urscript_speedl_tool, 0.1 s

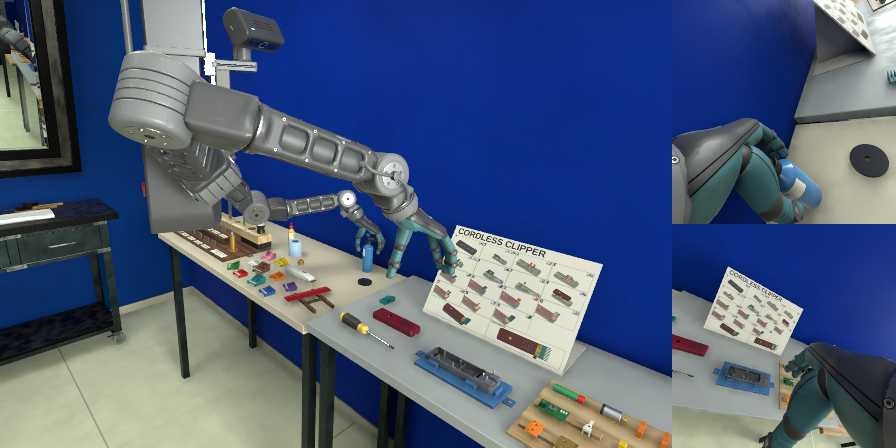R 169 317 740, 0 100 0, 92 0 39, 96, tips 15 -12 123, 21 106 124, 4 106 125, -13 107 122. L 149 581 1538, -2 100 -1, -99 -1 12, 62, tips 15 -8 124, 24 -85 126, 6 -85 125, -10 -41 66. Base. Camera 1534, 1 30 95, 100 -3 0

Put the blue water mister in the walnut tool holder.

speedl(in_tool([0.000, 0.000, 0.000, 0.00, 0.00, 0.00]), a=5) # right
rq_move(0) # right
set_thumb([0.000, 0.000, 0.000]) # right
set_index([0.000, 0.000, 0.000]) # right
set_middle([0.000, 0.000, 0.000]) # right
set_ring([0.000, 0.000, 0.000]) # right
speedl(in_tool([0.000, 0.000, 0.000, 0.00, 0.00, 0.00]), a=5) # left
rq_move(137) # left
set_thumb([-0.001, -0.129, 0.000]) # left
set_index([0.000, 0.112, 0.000]) # left
set_middle([0.000, 0.120, 0.000]) # left
set_ring([0.000, 0.000, 0.000]) # left
set_base([0.000, 0.000, 0.00])
